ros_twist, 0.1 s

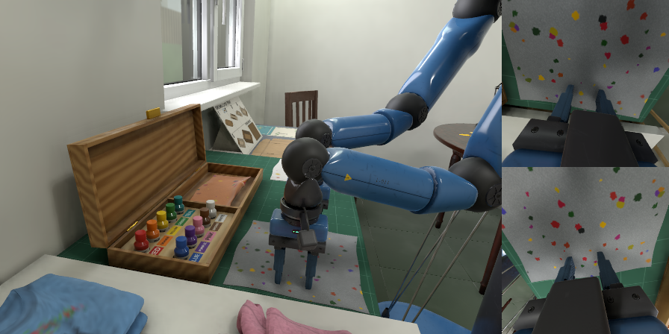R 472 190 15, 0 0 -100, 100 1 0, 44. L 475 361 15, -1 0 -100, -100 -1 1, 44. Base. Camera 458 857 391, 20 -92 -33, -97 -23 4

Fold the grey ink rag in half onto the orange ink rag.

right_twist: {linear: {x: 0.000, y: 0.000, z: 0.000}, angular: {x: 0.00, y: 0.00, z: 0.00}}
right_gripper: {position: 0.044}
left_twist: {linear: {x: 0.002, y: 0.001, z: -0.009}, angular: {x: 0.00, y: 0.00, z: 0.00}}
left_gripper: {position: 0.044}
cmd_vel: {linear: {x: 0.000, y: 0.000}, angular: {z: 0.00}}
